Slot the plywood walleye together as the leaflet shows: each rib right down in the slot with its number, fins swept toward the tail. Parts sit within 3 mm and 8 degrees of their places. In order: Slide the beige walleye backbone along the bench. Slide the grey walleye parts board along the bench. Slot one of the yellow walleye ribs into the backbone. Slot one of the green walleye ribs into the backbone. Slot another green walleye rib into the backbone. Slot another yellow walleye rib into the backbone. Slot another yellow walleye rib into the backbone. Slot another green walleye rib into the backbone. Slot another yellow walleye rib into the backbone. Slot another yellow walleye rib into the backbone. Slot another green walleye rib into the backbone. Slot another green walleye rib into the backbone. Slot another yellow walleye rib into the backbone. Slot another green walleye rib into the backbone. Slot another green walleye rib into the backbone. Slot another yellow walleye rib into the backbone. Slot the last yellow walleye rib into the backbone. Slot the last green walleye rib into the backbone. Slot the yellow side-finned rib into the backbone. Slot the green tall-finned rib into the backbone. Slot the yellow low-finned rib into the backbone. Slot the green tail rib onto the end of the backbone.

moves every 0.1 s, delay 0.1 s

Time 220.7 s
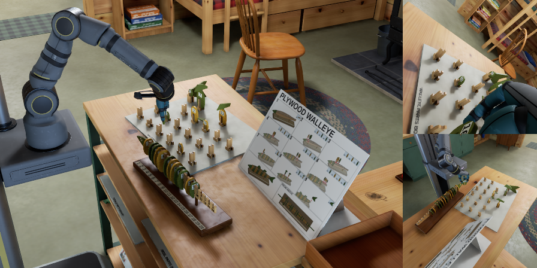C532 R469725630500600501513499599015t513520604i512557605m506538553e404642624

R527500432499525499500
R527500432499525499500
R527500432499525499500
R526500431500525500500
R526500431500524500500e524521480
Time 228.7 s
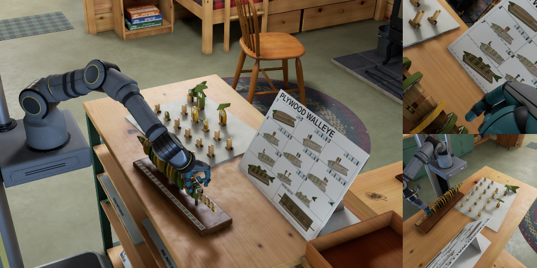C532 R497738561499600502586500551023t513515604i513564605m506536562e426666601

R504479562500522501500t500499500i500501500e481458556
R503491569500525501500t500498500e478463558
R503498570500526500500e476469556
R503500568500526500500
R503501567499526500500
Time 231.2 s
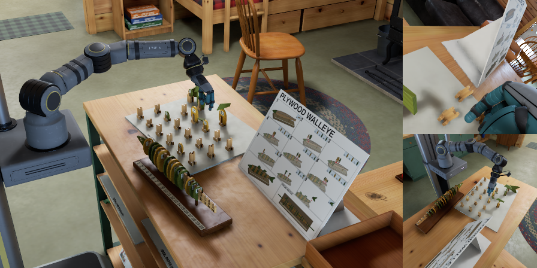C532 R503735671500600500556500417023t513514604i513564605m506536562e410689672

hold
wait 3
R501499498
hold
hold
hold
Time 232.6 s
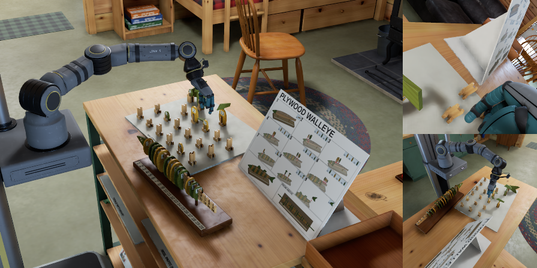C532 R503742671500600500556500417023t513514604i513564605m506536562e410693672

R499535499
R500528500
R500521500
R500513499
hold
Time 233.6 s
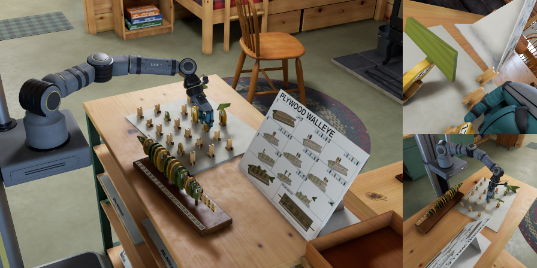C532 R503755671500600500556500417017t513518604i513560605m506536562e410699672

Rt500499500i500497500m500500501
Rt500499500i500496500
Rt500503500m500500501
Rt501512497i501491497m500500498
Rt502519495i502485495
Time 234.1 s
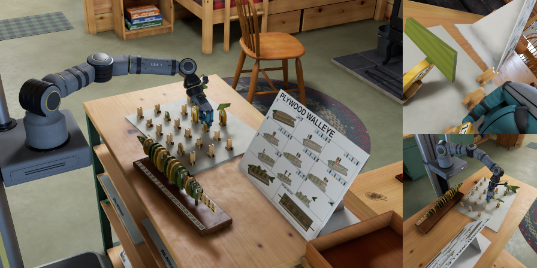C532 R503755671500600500556500417014t513519604i513556605m506536562e410699672

Rt501519494i502484494m500500497
Rt501519495i502483495m500500497
Ri502483494
Rm500500497
hold
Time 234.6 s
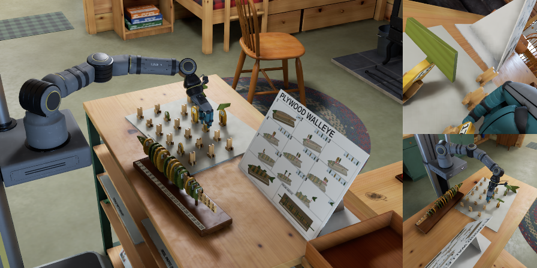C532 R503755671500600500556500417012t513521604i512556605m506536558e410699672

hold
R501487499m500500497
R501473499500499500500
R500454497500495499500
R500443492500490500500e486469505
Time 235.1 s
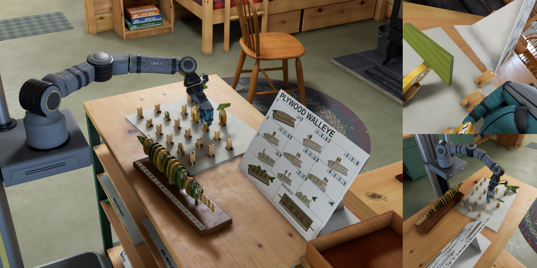C532 R503749671500600500557500418012t512521604i512556605m506536554e410695673

R499440478500484500500m500501499e481464507
R499445463500480500500
R499460447500477500500
R498475436500475500500
R497489430500475500500
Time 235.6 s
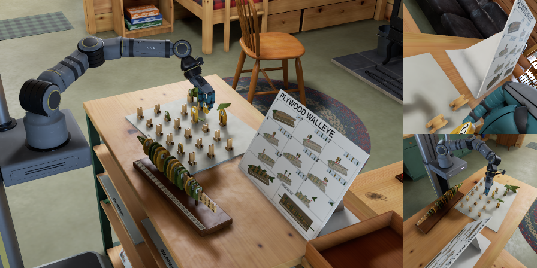C532 R503729657500600501576500435013t512521604i512556605m506537553e402680674

R497496429500474500500
R497499430499475499500
R498500432499474499500e511449454
R498500433499474500500
R498500434500474500500
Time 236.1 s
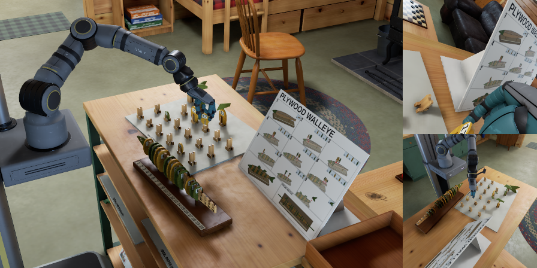C532 R502728630501600501594500465013t512521604i512556605m506537553e405659660

R498499434500474500500
R498498435500474499500
R499497434500474499500e516485438
R499497434500474499500
R499497433500474499500
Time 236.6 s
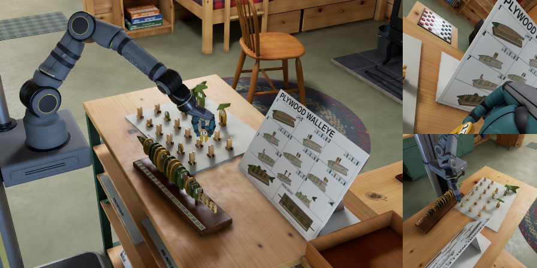C532 R501728604500600501600500499013t512521604i512556605m506537553e411649634

R499498432500474499500
R498499430500474499500
R498500428500474499500
R498500428500475499500
R498501430500476500500
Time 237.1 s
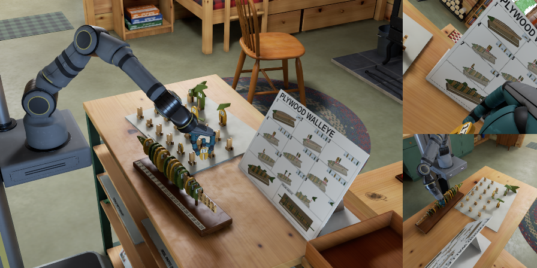C532 R501728580501600501595499531013t512521604i512556605m506537553e421656614

R498503436500480500500
R497506445500483500500
R498511459500487499500
R498513473500491499500
R499511486
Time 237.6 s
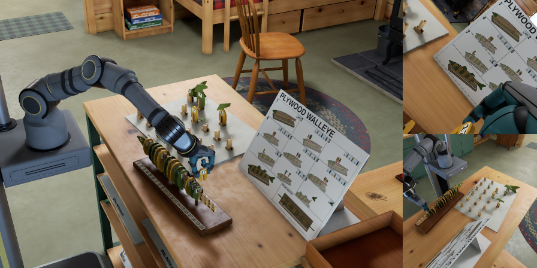C532 R500730557501600501584499554013t512521604i512556605m506537553e426671594

R500506494500498500500
R500502498
hold
hold
hold
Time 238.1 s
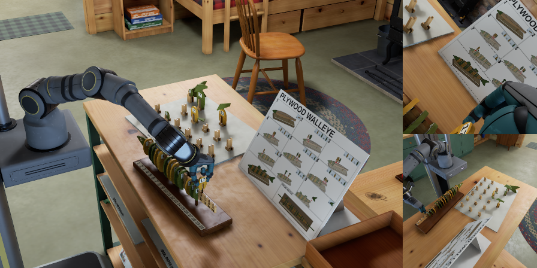C532 R500732554501600502582499557013t512521604i512556605m506537553e426674592

hold
hold
R500500502
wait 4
R501501500
R500503500
R500505500501500500500t500519494m500501499
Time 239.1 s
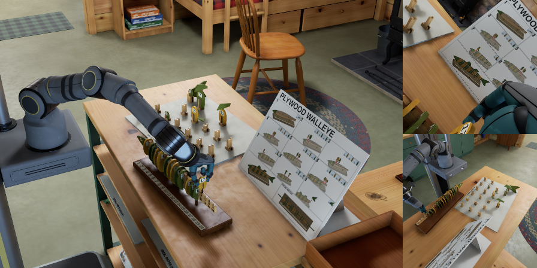C532 R500732555501600501582499557013t512521604i512556605m506537553e426673592

R500506501
R500507501
R500507500
R500507500
R500507500
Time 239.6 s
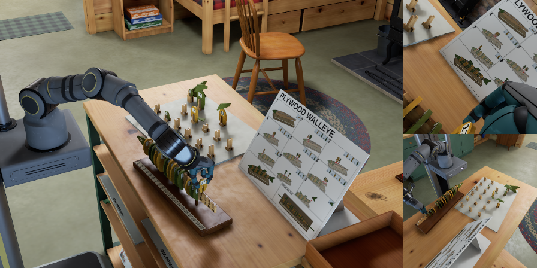C532 R500735555501600503582498557013t511521604i512556605m506538552e426675592

R500507500
R500507500
R500507500
R500507500t503518495
R500507501
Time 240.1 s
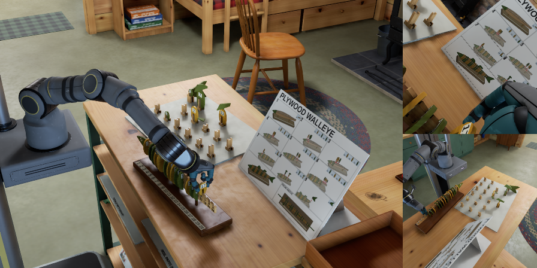C532 R500738555501600502582498557013t511521604i512556605m506538552e427676592

R500507501e504505502
R500507501
R501506500
R501505500
R501505500
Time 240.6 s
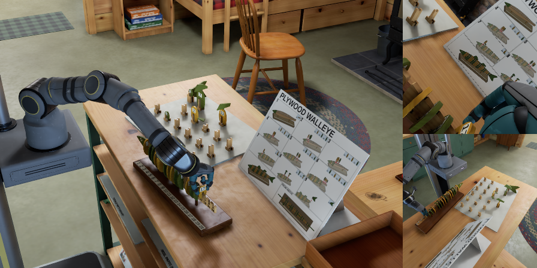C532 R500741555501600502582498557013t512521604i512556605m506538552e428677592

R500505501
R500505501
R500505501
R501505500
R501506500
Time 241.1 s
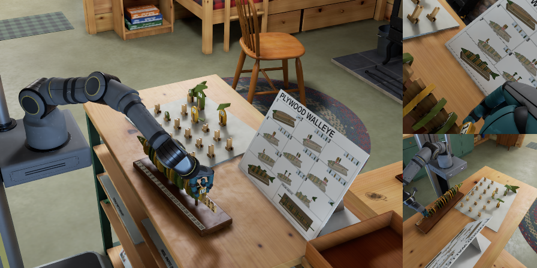C532 R500743555501600502582498557013t512521604i512556605m506538552e428678592

R501506500
R500506500
R500506500
R500505501
hold
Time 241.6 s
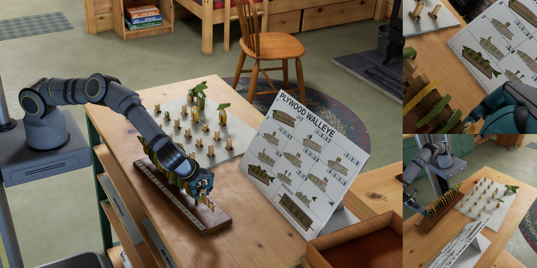C532 R500745555501600502582498556013t512521604i512556605m506538552e428679592

hold
hold
R501501500500500501500t501510498i502491498
Rt501500500i500499500
Rt500499500i500501500
Rt500499500i500502500
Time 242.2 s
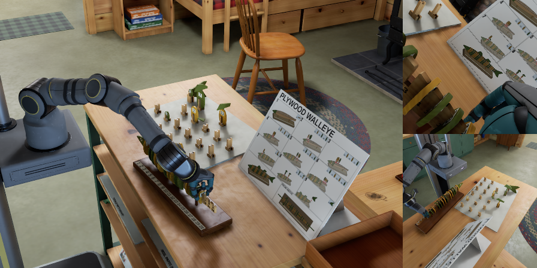C532 R500745555500600502583498556015t512519604i513557605m506538552e428679591

Rt500498500i500502500
Rt500498500i500503500
R500500501t500495500i500506500m500499504
Ri500505500m500499505
Rt500497500
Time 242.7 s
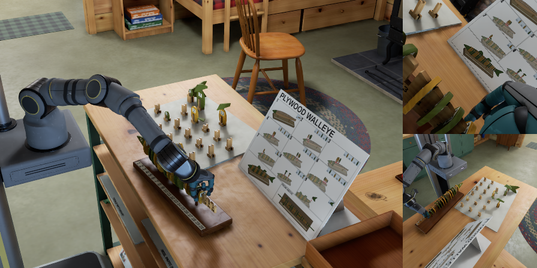C532 R500746555500600502583499556022t512515604i513563605m506537555e428679591

Rm499500505
Rm499500505
hold
Rm500499503
Rt501500500m500500501
Rm500500501
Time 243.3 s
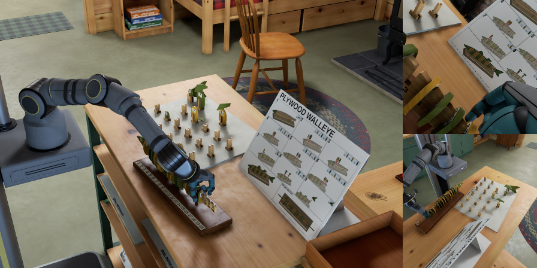C532 R500746555500600502583499556024t513514604i513564605m505537562e428679591

hold
R500497500
R500486500
R500472502500499500500
R497461512500494499500t500506500i500495500m500500499
R494458524500488498500t500502500i500499500m501500500
R490467539499481497500t500507499i501494499m500500499
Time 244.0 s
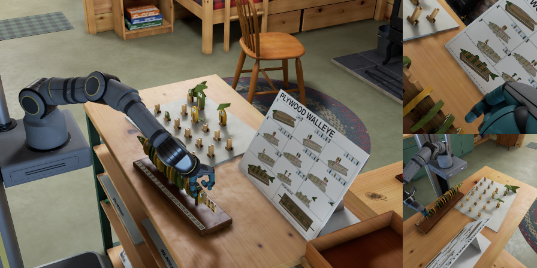C532 R500738556501600502581498559021t513516604i513562605m505537562e427674593

R488479549499477497500t500499500i500501500m500500501
R487490555499475497500
R486496556500474497500e496479527
R486499554500473497500
R487500552500473497500i500501500
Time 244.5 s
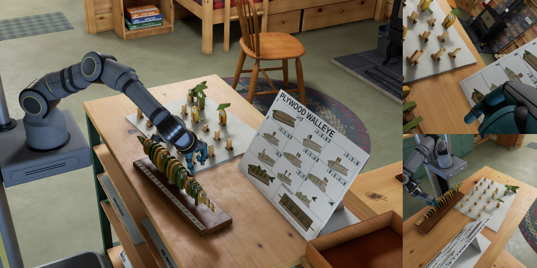C532 R495731575505600502559496581020t513516604i513562605m505537563e425663604

R487500551499473497500
R488500550499473497500
R488500550499473497500
R488500549499473497500
R488500548499474497500
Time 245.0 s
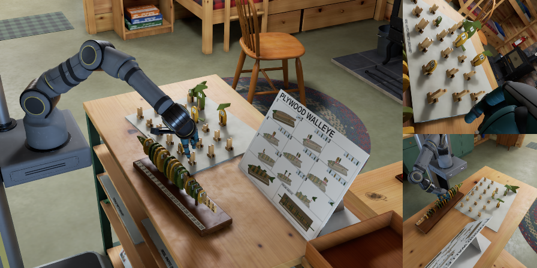C532 R490731595509600503526495597021t513516604i513563605m505537563e423658611

R488500549499474497500
R488500549500474497500e496494521
R488500550500473497500
R487502550499473497500
R487505550499473497500
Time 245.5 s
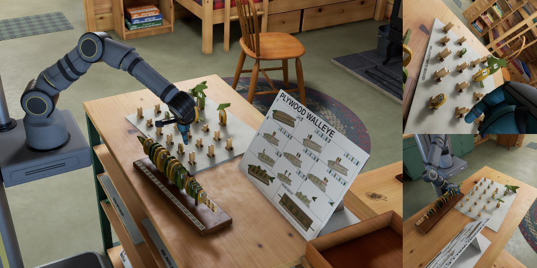C532 R485731614512599505490496599021t513516604i513563605m505537563e421656619

R487513548499474497500
R489523544499475497500
R492532534499477497500
R494537524500480498500
R497535513500483498500
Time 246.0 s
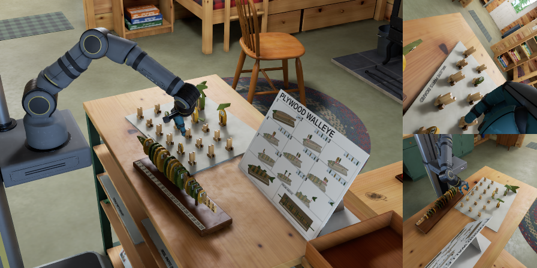C532 R481738632514599508456499590021t513516604i513563605m505537563e422658625

R498530507500487498500
R499520503
hold
R500503500500499500500
hold
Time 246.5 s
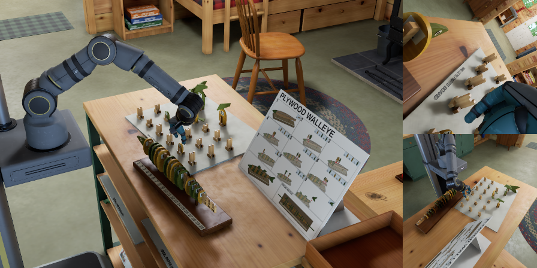C532 R480748635515598510444500583021t513516604i513563605m505537563e425662626

hold
hold
R501506499
R501512499499500500500
R501517499
R501517500
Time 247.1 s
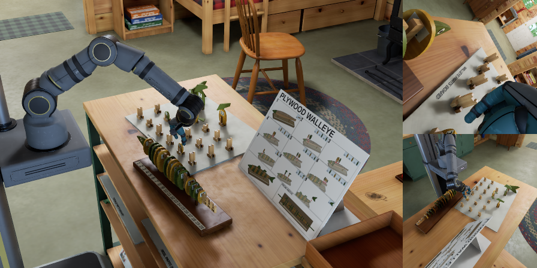C532 R480751634514599510444500583021t513516604i513563605m505537563e426663626

R501515500e506509503
R501512500
R500508500
hold
hold
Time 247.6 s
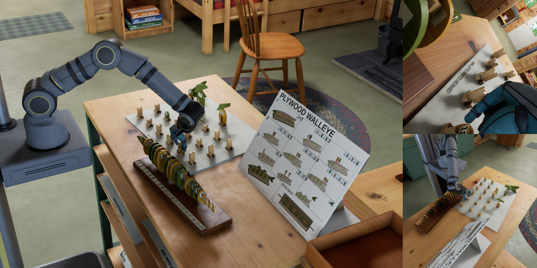C532 R481755634514599509444500583021t513516604i513563605m505537563e428666626

Rt500503500i500498500
Rt500505500i500492500
Ri500489500
Rt500504500i500495500
Rt500504500i500495500
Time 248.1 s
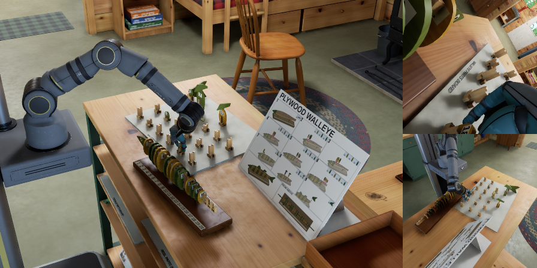C532 R481755634514599509444500583013t513520605i513556606m505537563e428666626

Rt500504499i500496499m500500499
Rt501511497i502489497m500500497
Rt502518495i503483494
Rt501518495i503482494m500500497
Rt501519494i502481493m500500497
hold
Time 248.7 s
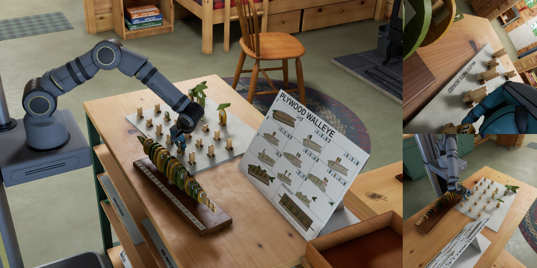C532 R481755634514599509444500583011t513522604i513554605m505537558e428666626

Rm500500497
Ri503482494
hold
Rm500500498
R500492500
R500480500
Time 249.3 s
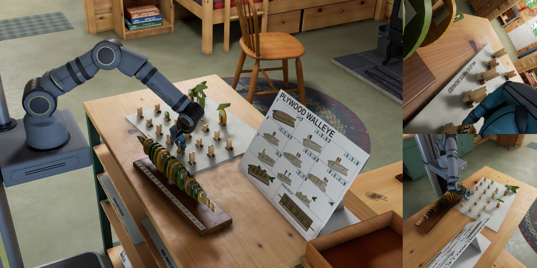C532 R481755634514599509444500583011t513523604i512555605m505537555e428666626

R501463498500503500500m500500498
R501448496500510500500
R503441489500517500500
R505441480500522500500
R508451468500525501500
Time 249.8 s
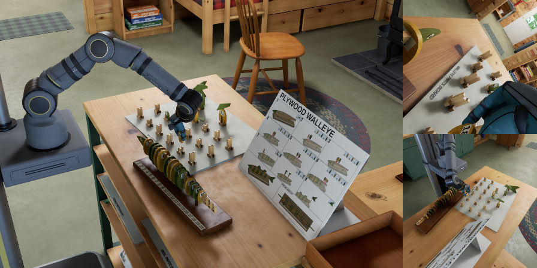C532 R481737632516598507456501590011t513523604i512555605m505537553e421656625

R511465458501526501500e489488488
R513478451501527501500
R514489448501526500500
R514495448500526500500
R514499448500526500500
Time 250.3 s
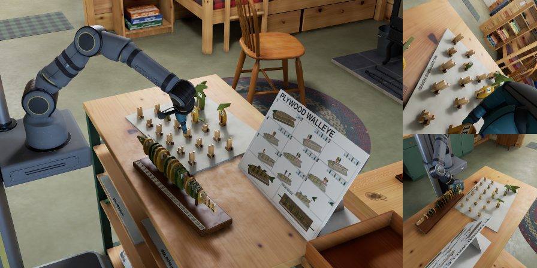C532 R486727615516599503487499599011t513523604i512555605m505537553e419653619

R514500448500527500500
R513500448500527500500
R513500448500527500500
R513500449499526500500
R514500449499526500500
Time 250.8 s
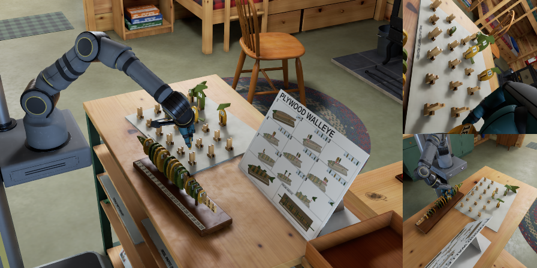C532 R491727593516599496527499596011t513523604i512555605m505537553e420655612

R514499448499526500500e507511486
R514500447500527500500
R514500446500527500500
R515500445500526499500
R516501444500526499500
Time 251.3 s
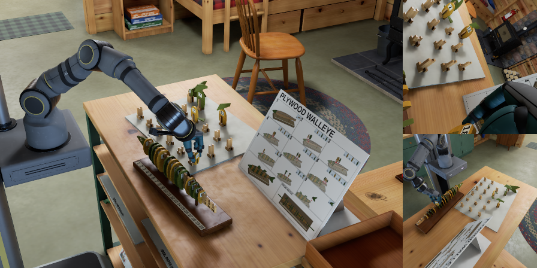C532 R496727574513599491556500583011t513523604i512555605m505537553e423661605

R515503446500524499500
R514506450500522500500
R511511459499518500500
R508516471499514500500
R505516483499509499500
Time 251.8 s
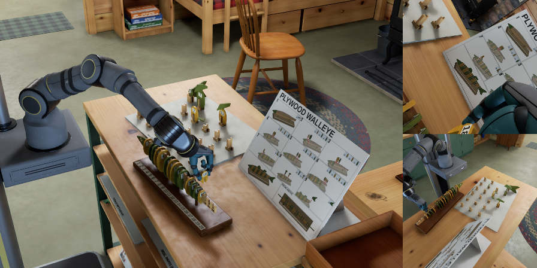C532 R502730554510599488578500562011t513523604i512555605m505537553e426669596

R503511492
hold
R500501500500501500500
hold
hold
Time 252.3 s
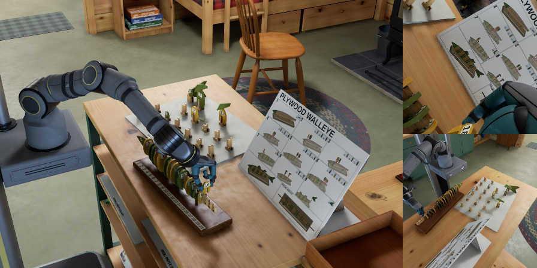C532 R502733551509599487582500557011t513523604i512555605m505537553e426670596

hold
R501500500
R501502500
R500504500
R500506500501500500500
R500507500
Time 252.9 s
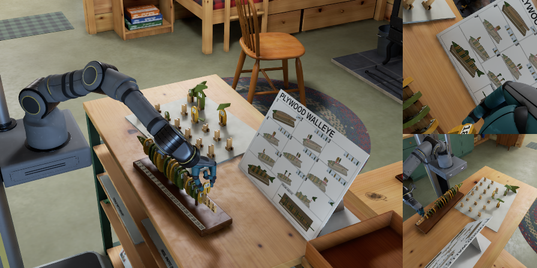C532 R502734551509599487582499557011t513523604i512555605m505537553e426671595

R500507500
R500507500t501517495i504481493m500501499
R500507501
R500507501
R500507501
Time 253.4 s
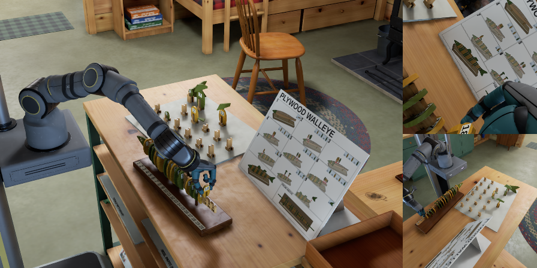C532 R503737551509599488582499557011t512522604i516555605m505538552e427672595

R500507500
R500506500
R500506500t504518495i500481493
R500507500
R500507500
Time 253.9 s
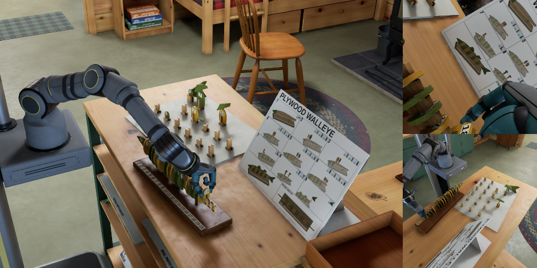C532 R502740551509599488582499557011t512522604i514555605m505538552e427673594

R500507500
R500505501
R500505501e502503503
R500504501
R500505501
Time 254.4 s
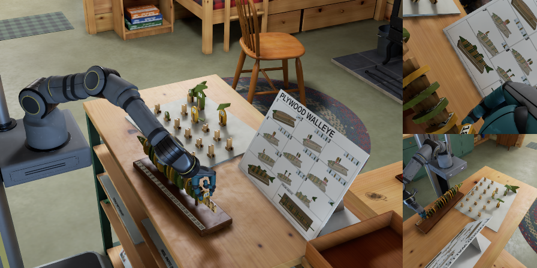C532 R502742551509599488582499557011t513522604i513554605m505538552e428674595

R500505500
R500506500
R500507500
R500507500
R500506500
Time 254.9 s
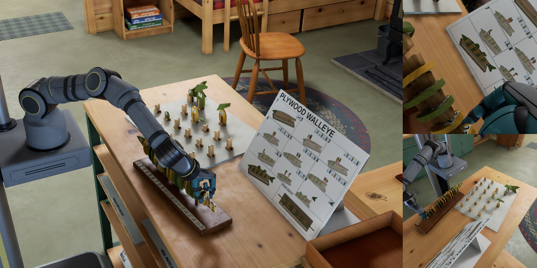C532 R502745551509599488582499557011t513522604i513554605m505538552e428675594

R500504500
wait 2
Rt501510498i501491498
Rt501500500i500499500
Rt500499500i500501500
Rt500498500i500501500
Rt500498500i500502500
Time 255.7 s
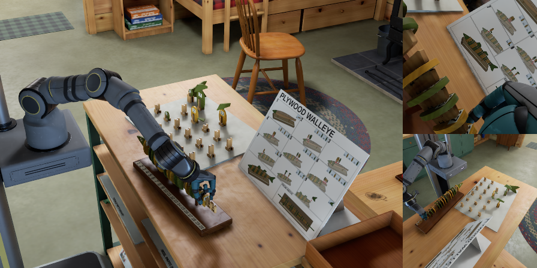C532 R502746551509599488582499557015t513520605i513557605m505538552e428676594

Rt500498500i500502500
Rt500495500i500506500m500499504
Rt500496500m500498506
Rm500499507
Rt500499500m500500506
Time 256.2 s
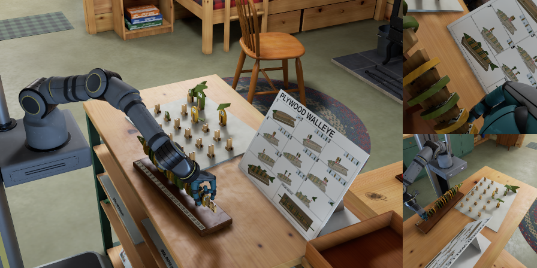C532 R502746551509599488582499557021t513515605i513562605m505536558e428676594

hold
Rm500500503
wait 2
R500487501
R499474503
R497461512500497499500
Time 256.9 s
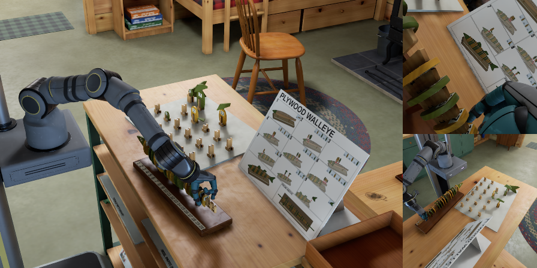C532 R502745551509599488582499557022t513515605i513563605m505536562e428674595

R493459525500493499500
R489467543500488500500
R485479557500485500500e489465534
R483490567500482500500
R481496571500481500500
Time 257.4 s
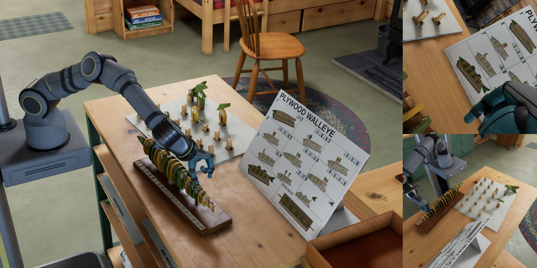C532 R499732564512599489575499566022t513515605i513563605m505536562e424661605

R481498572500480501500
R481500572500479501500
R481500572500478501500
R481500572500477500500
R481500572501477500500e483484523
